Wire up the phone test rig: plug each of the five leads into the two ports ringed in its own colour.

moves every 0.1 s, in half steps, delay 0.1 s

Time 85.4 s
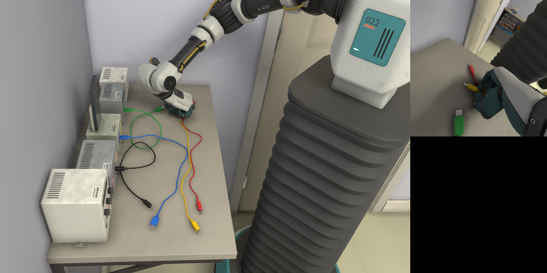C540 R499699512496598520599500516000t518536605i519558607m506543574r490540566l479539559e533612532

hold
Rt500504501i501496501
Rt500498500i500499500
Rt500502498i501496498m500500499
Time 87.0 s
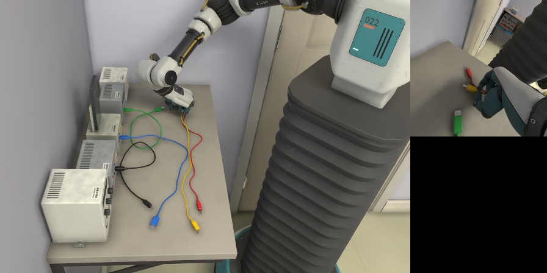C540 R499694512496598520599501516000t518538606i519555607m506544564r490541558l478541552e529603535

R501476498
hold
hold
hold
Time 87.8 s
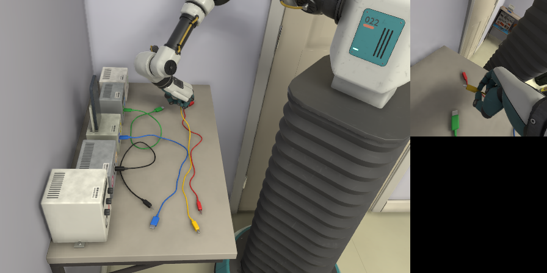C540 R499686509496598522600503508000t518538606i519555607m506544565r490542557l478541552e520588533

R514480435504536509500
R517482434502538508500
R515482433503538506500
R515482433502538505500
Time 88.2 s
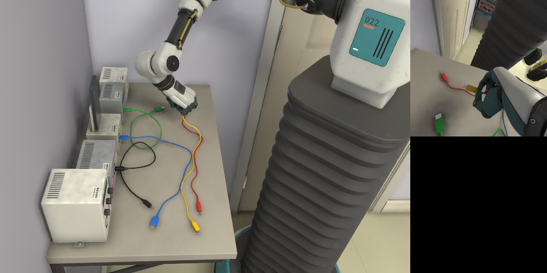C540 R501683497496597525598508484000t518538606i519555607m506544565r490542557l478541552e519586532

R516482436503538504500
R515482438504538505500
R515484438503540504500
R515484442503538504500
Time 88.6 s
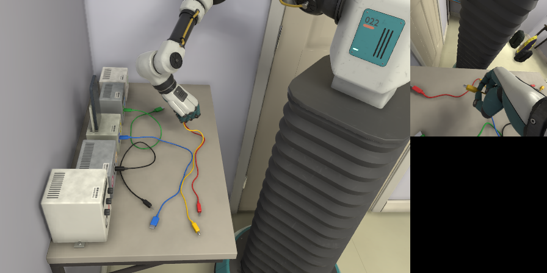C540 R504680484500596528590512458000t518538606i519555607m506544565r490542557l478541552e519589532

R514484444504538502500
R512486443504540502500
R511488447504540502500
R510490448503538504500
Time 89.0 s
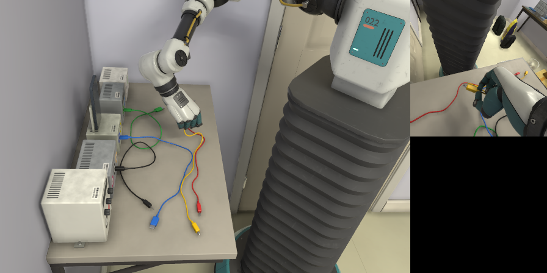C540 R507677471508595530572515432000t518538606i519555607m506544565r490542557l478541552e520592531

R510494451503538504500
R509496455503538504500
R505496457501540503500
R502498458501540503500
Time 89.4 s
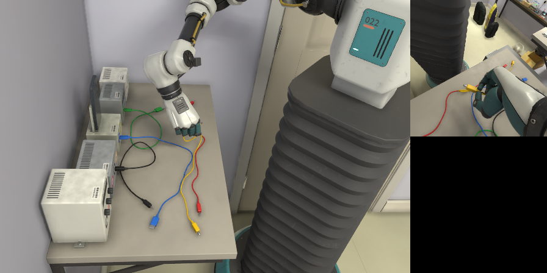C540 R509677463513595529553518417000t518538606i519555607m506544565r490542557l478541552e521595531

R500500462501538503500
R500500462499538502500
R499500463497538501500
R498500462497538501500
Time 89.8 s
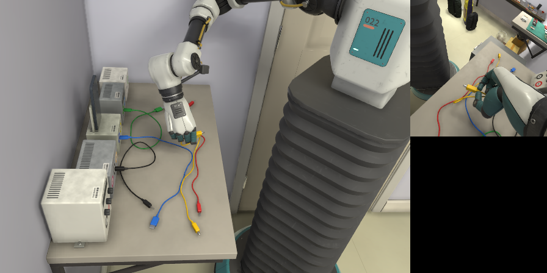C540 R509677455520595524528518406000t518538606i519555607m506544565r490542557l478541552e523598532

R497500464496538503500
R496500466495538502500
R494500469495540502500
R493502471494540499500
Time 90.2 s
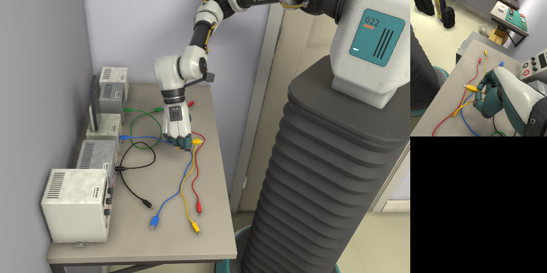C540 R508677448525596515501515401000t518538606i519555607m506544565r490542557l478541552e526602533

R492500473494538499500
R492500473491538500500
R490500476491538500500
R490500481491536500500
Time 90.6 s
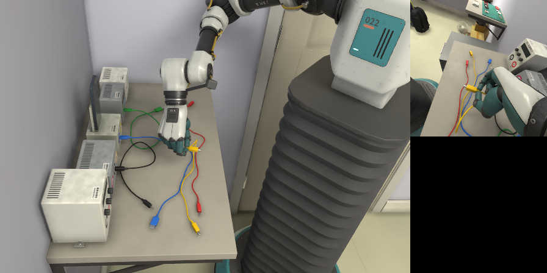C540 R506678442528596502473510404000t518538605i519555607m506544565r490542557l478541552e530606534

R489500483491538500500
R490500485491538500500
R490500490489538499500
R490500493489536499500
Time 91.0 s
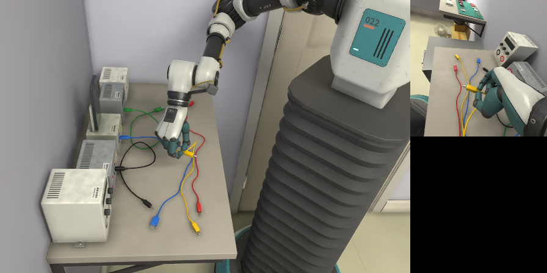C540 R504678439527596488448504415000t518538605i519555607m506544565r490542557l478541552e535611535

R489500494489536499500
R490500497488536498500
R491500500488538498500
R495500502488536498500
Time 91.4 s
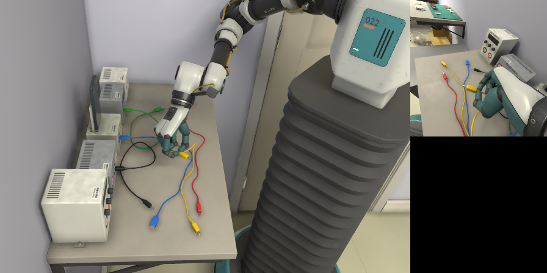C540 R501678438524593473428499431000t518538605i519555607m506544565r490542557l478541552e542615537

R496498503486536497500
R495498504486536497500
R495500509488536498500
R496502512488536498500
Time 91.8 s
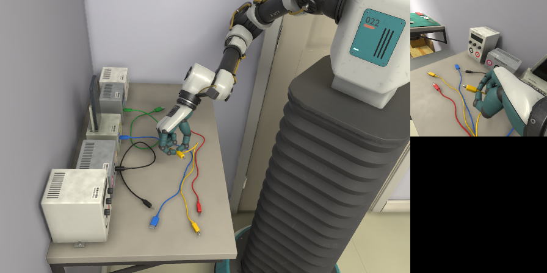C540 R499678438516590459412494453000t518538605i519555607m506544565r490542557l478541552e551619538

R497504514488538496500
R497504514487538495500
R498502512486536497500
R499502515486536497500
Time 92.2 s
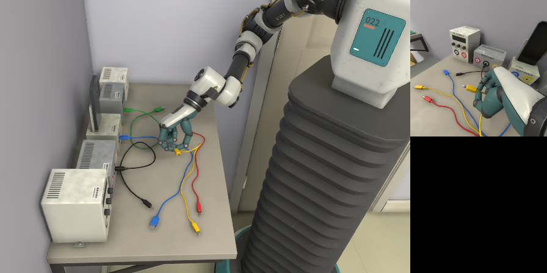C540 R498679441506585448403494478000t517538605i519555607m506544565r490542557l478541552e560623539

R499502515488536498500
R497502514486536497500
R497502514486536497500
R497502514486536497500
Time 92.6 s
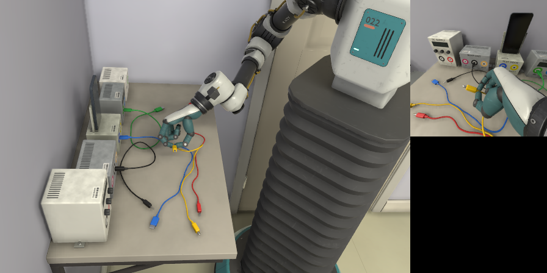C540 R497679445493579439400495505000t517538605i519555607m506544565r490542557l478541552e569627538

R499500515485536499500
R500498513484534500500
R501498514483534502500
R502496513483532502500
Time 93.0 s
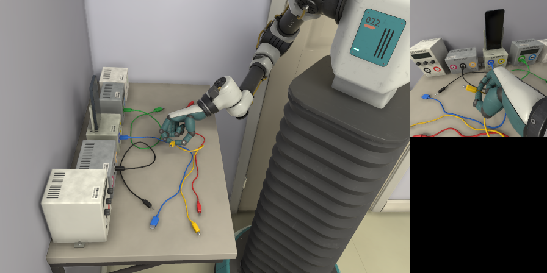C540 R496679449477572434405498530000t517538605i519555607m506544565r490542557l478541552e577630536

R503496511485526503500
R503496506487520502500
R501496503492512502500
R501496498497504501500
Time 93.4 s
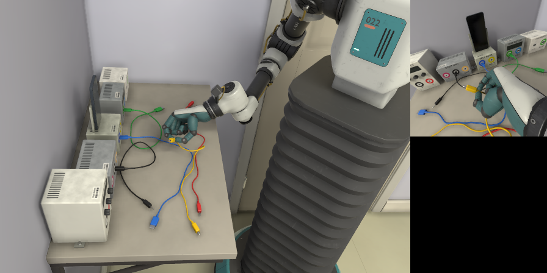C540 R496679451464564432412500547000t517538605i519555607m506544565r490542557l478541552e583633533

hold
hold
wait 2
R499500497
hold
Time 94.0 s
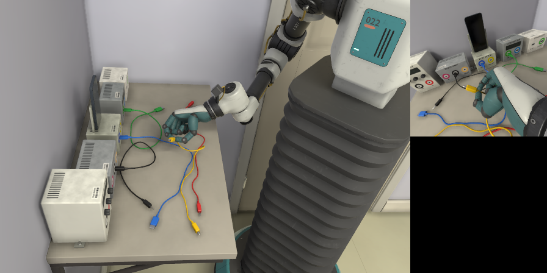C540 R496679451464564432412500547000t517538605i519555607m506544565r490542557l478541552e583633533

hold
R500498496
hold
hold
B500499496
